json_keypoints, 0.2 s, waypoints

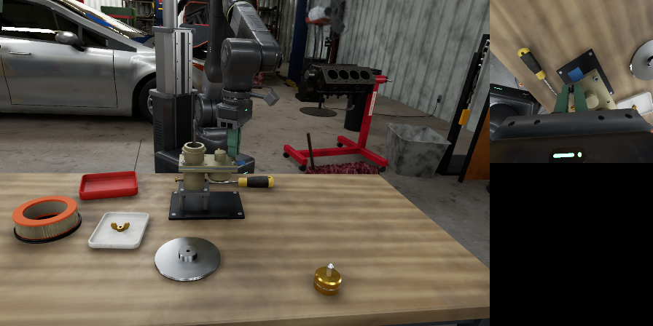R 366 -249 144, 0 0 -100, 34 -94 -1, 10. Base. Camera 863 -846 439, -56 73 -39, 77 63 7
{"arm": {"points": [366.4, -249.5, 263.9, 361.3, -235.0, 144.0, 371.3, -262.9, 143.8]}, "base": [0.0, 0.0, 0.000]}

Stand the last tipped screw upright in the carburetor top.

{"arm": {"points": [368.1, -250.2, 263.6, 367.9, -239.5, 143.6, 368.3, -259.5, 143.5]}, "base": [0.1, 0.1, 0.000]}
